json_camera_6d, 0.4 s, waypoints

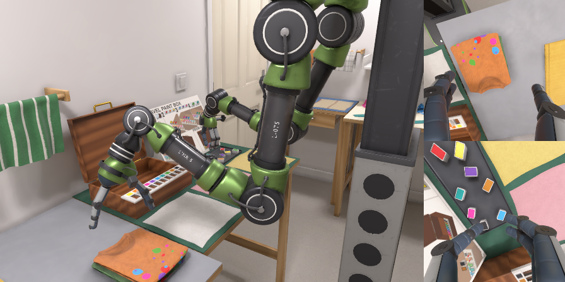R -11 16 1505, 2 94 33, 55 27 -79, 37, tips 0 -28 145, 12 27 147, -12 27 146. L -224 180 827, 2 94 35, -80 22 -56, 126, tips 0 75 145, 12 -74 147, -12 -74 147. Base. Camera 640, -2 -94 -34
{"right": {"position": [-0.011, 0.016, 1.505], "rotation": [0.837, -0.200, 0.510, 0.547, 0.269, -0.793], "gripper": 0.037, "thumb": [0.000, -0.028, 0.145], "index": [0.012, 0.027, 0.147], "middle": [-0.012, 0.027, 0.146]}, "left": {"position": [-0.224, 0.180, 0.827], "rotation": [0.600, 0.265, -0.755, -0.800, 0.222, -0.558], "gripper": 0.126, "thumb": [0.000, 0.075, 0.145], "index": [0.012, -0.074, 0.147], "middle": [-0.012, -0.074, 0.147]}, "base": [0.000, 0.000, 0.000]}

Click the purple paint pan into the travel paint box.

{"right": {"position": [0.044, 0.028, 1.598], "rotation": [0.865, -0.184, 0.467, 0.502, 0.287, -0.816], "gripper": 0.037, "thumb": [0.000, -0.028, 0.146], "index": [0.012, 0.027, 0.146], "middle": [-0.012, 0.026, 0.146]}, "left": {"position": [-0.224, 0.180, 0.827], "rotation": [0.600, 0.264, -0.755, -0.800, 0.222, -0.558], "gripper": 0.126, "thumb": [0.000, 0.075, 0.145], "index": [0.012, -0.074, 0.147], "middle": [-0.012, -0.074, 0.147]}, "base": [0.000, 0.000, 0.000]}
